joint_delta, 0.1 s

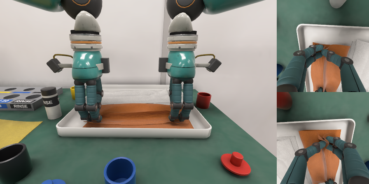R joints 105 50 -86 99 -88 77 72, 486 -92 843, -2 -1 -100, -100 2 2, 0, tips 0 -1 142, 12 16 146, -12 14 146. L joints 106 53 -88 103 -88 75 71, 476 104 843, -1 1 -100, 100 -3 -1, 0, tips 0 5 142, 12 -7 145, -12 -7 146. Torso joints 428. Base. Head 0 20. Camera 195 0 1002, 94 0 -34, 0 -100 0

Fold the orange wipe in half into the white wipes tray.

R500501500501499499500514t500481504i500497500m500498501 L499499500498500500499514t500512505i500491502m500492502 B500500500
